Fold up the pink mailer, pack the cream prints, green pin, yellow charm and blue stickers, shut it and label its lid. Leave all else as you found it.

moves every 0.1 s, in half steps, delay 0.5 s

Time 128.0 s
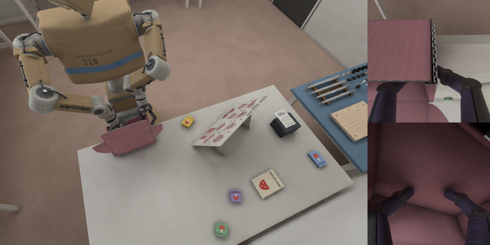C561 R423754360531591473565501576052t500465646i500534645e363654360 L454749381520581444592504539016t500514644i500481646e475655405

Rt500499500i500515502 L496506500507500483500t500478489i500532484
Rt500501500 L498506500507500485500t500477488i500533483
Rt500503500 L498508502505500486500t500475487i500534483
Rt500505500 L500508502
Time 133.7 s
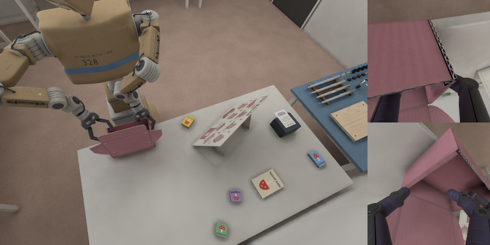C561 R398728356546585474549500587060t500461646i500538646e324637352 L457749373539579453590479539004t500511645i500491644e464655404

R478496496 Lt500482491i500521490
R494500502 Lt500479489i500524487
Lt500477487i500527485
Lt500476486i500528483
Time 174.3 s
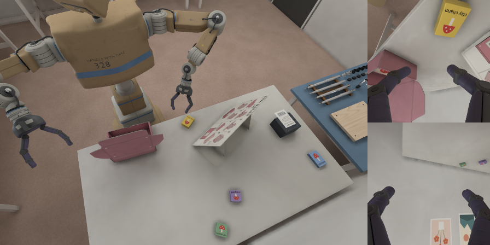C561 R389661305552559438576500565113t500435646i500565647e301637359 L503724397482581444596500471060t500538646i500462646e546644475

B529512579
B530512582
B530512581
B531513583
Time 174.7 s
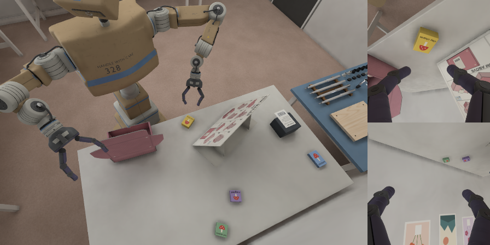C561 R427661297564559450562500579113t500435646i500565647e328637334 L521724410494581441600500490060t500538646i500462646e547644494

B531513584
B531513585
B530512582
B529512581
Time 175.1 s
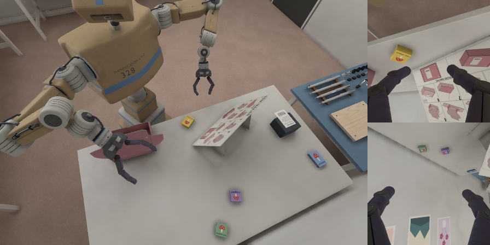C561 R474662298574559467541500591113t500435646i500565647e369637310 L538724429508581441599500514060t500538646i500462646e544644517

B529512579
B529512578
B527511574
B526510572
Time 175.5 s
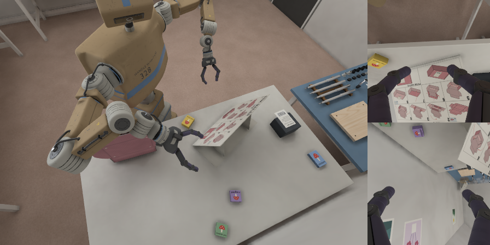C561 R523662311580559487517500599113t500435646i500565647e418637296 L551724455523581445592500539060t500538646i500462646e534644541

B525509568
B524509564
B522509558
B520508553
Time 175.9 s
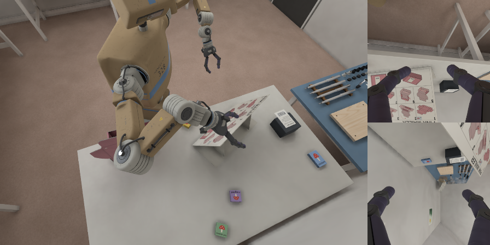C561 R564662334581559506493500600113t500435646i500565647e466637295 L557724481535581452580500560060t500538646i500462646e520644560

B518507548
B515505542
B513504536
B510504528
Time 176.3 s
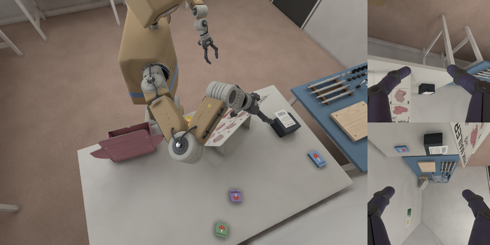C561 R593662361578559522473500596113t500435646i500565647e506637303 L557724503544581460566500575060t500538646i500462646e504644574

B508503522
B506502515
B503501508
hold
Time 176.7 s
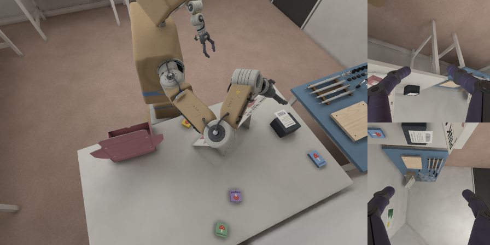C561 R610661382574559532460500592113t500435646i500565647e534637314 L555724518549581467555500583060t500538646i500462646e491644581

hold
hold
hold
R492510477502508502500t500511500i500489500
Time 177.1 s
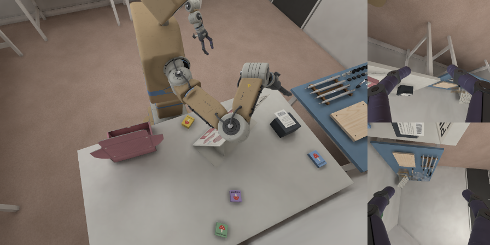C561 R616661392572559537454500589113t500435646i500565647e546637320 L553724524551581470550500586060t500538646i500462646e485644584

R484522451504518506500
R478530426503528508500t500510500i500489500
R477534412503534510500t500505500i500491500
R476536404505536512500t500504500i500496500
R478536404505536512500t500504500i500496500
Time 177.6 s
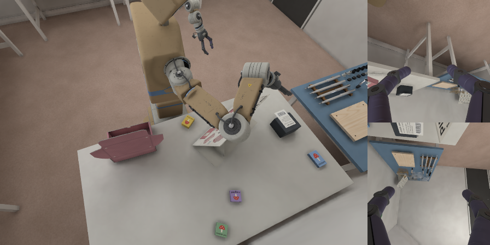C561 R616661392572559537454500589113t500435646i500565647e547637321 L553724524551581470550500586060t500538646i500462646e484644584

R478536400503536510500t500497500i500496500
R480534402503536510500t500503500i500486499
R481534410503532510500t500499500i500499500
R482530420503530508500t500510499i500490499
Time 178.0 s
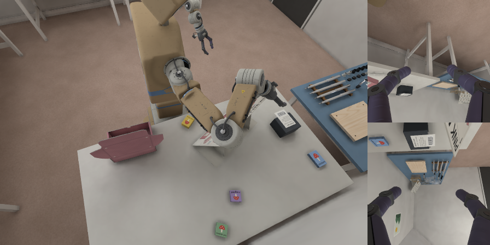C561 R612667377575562525472495596089t500447646i500552647e539639315 L553724524551581470550500586060t500538646i500462646e484644584

R478530420503530508500t500502500i500506500
R475534412503534508500e459498491
R474538406503536508500e457488490 Le504498500
R471538407503536508500e456478492 Le504498500
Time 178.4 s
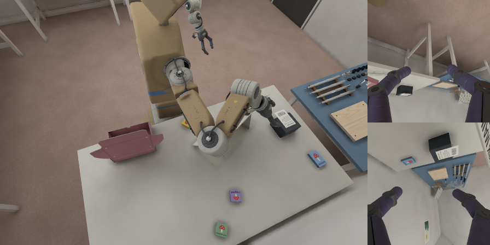C561 R607675355574567507499490600081t500448647i500546647e528642310 L553724524551581470550500586060t500538646i500462646e484644584

R467540409501538510500e458472495
R465542409501538508500e466466499
R463544411501538508500
R459546412503536508500
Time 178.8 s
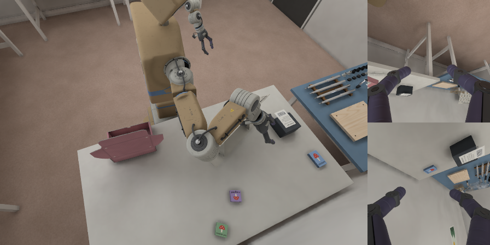C561 R603682337569572493523488596075t500453646i500545647e519643307 L553724524551581470550500586060t500538646i500462646e484644584

R455550414503538508500
R453552416501538508500
R450554420501538508500
R448556424501538508500
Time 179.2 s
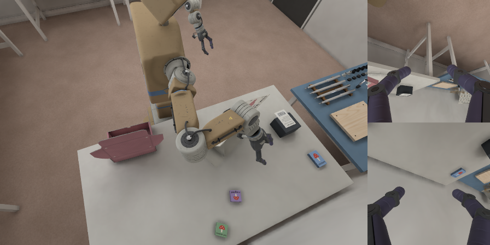C561 R596691316559577476550488586079t500452647i500547647e510637306 L553724524551581470550500586060t500538646i500462646e484644584

R448556426500536506500
R446560427500536506500
R444562429500538506500
R445562433500538506500
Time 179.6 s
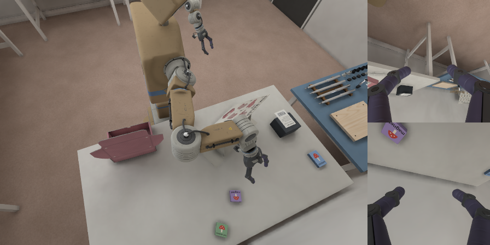C561 R587701297546581463572490568079t500452647i500548647e505634306 L553724524551581470550500586060t500538646i500462646e484644584

R447564435500538506500
R449566438498536504500
R449568440498536504500
R452566444498536504500
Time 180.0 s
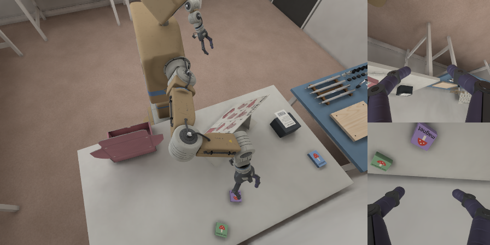C561 R575714280530583453589494546079t500452647i500548647e505634306 L553724524551581470550500586060t500538646i500462646e484644584

R460560451498532502500
R471550462498526500500
R480534474498518500500
R491516489
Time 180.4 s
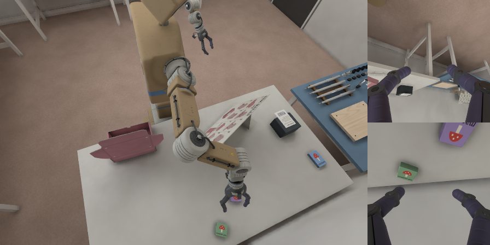C561 R563728265512584447598498518079t500452647i500548647e510638306 L553724524551581470550500586060t500538646i500462646e484644584

hold
R498502502
hold
hold
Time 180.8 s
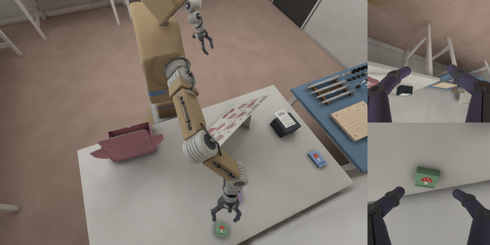C561 R554740254497583445600500494079t500452647i500548647e519644307 L553724524551581470550500586060t500538646i500462646e484644584

hold
hold
R500500502
R502500502
hold
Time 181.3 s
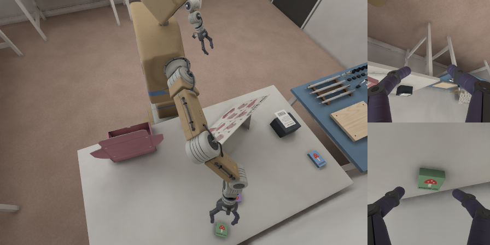C561 R552743253495583444600500491079t500452647i500548647e520646307 L553724524551581470550500586060t500538646i500462646e484644584

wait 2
R501518486500512500500
R504534472500522500500
R505542468500518500500
R499544468498510500500
R496538474498506500500
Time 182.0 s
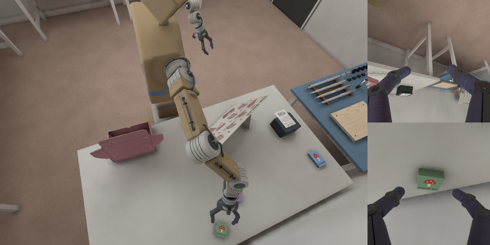C561 R553742253495583444600500491079t500452647i500548647e520646307 L553724524551581470550500586060t500538646i500462646e485644584

R495528482
R497516490
R496506498500498500500
hold
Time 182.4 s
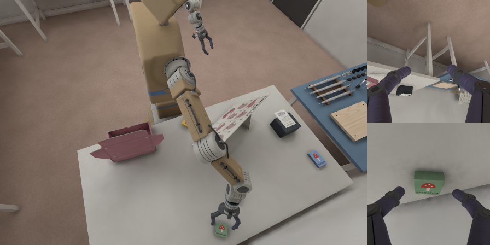C561 R554748248489583446598500480079t500452647i500548647e528654310 L553724524551581470550500586060t500538646i500462646e484644584

R498500500
hold
hold
Rt500505500i500495500
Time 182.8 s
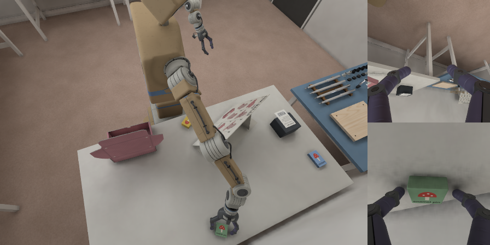C561 R553755244487583446597500477079t500452647i500548647e534662314 L553724524551581470550500586060t500538646i500462646e484644584

hold
Ri500495500
Rt500502500i500495500
Rt500504500i500495500
Ri500495500
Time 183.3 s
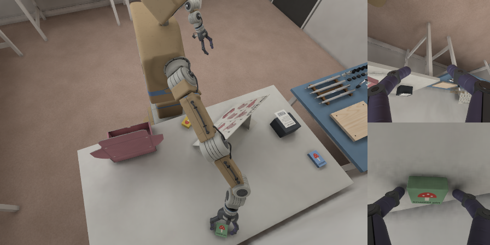C561 R553755244488583446598500478079t500452647i500548647e533662314 L553724524551581470550500586060t500538646i500462646e484644584

Rt500504500i500495500
Rt500505500i500495500
Rt500505500i500495500
Rt500505500i500495500
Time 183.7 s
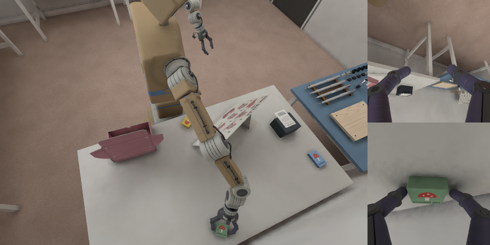C561 R553755244488583446598500478068t500457647i500541647e533662314 L553724524551581470550500586060t500538646i500462646e485644584

Rt500506500i500495500
Rt500501500i500499500
Rt500507498i500489498
Rt500514496i500479494
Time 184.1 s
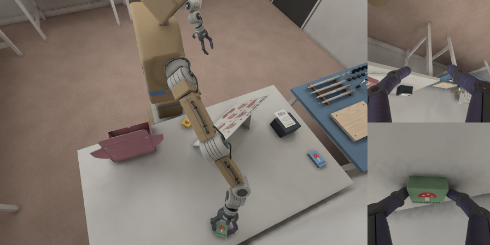C561 R553755244488583446598500478057t500462647i500536647e533662314 L553724524551581470550500586060t500538646i500462646e485644584

Rt500519495i500472492
hold
R498498500t500519495i500472492
R498480502i500473492
R498462502
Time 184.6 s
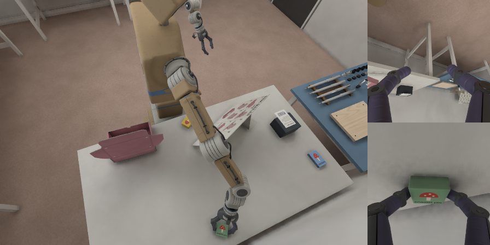C561 R553755244488583446598500478050t500466646i500533647e533662314 L553724524551581470550500586060t500538646i500462646e485644584

R496450500
R500448504
R514450525500488498500
R530452551500474498500
R541448564500468498500
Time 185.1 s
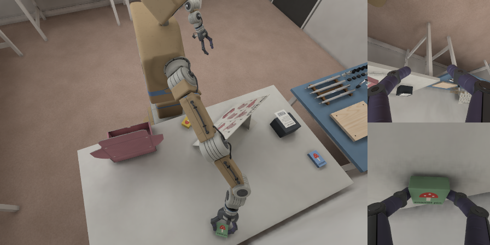C561 R553753244488583446598500478048t500467646i500532646e533660313 L553724524551581470550500586060t500538646i500462646e485644584

R545444568500464496500
R548442570500462496500e451474490
R547444568500464496500e462486493
R549444568500464496500e470484498
